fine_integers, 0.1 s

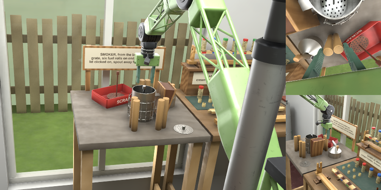R 975 67 129, 1 0 -100, 2 100 0, 56. Base. Camera -446 497 681, 88 -27 -39, -25 -96 9
97527,6677,12928,283,31351,75,5579,0,0,0

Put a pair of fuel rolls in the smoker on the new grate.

97527,6676,14428,286,31352,85,5285,3,1,0
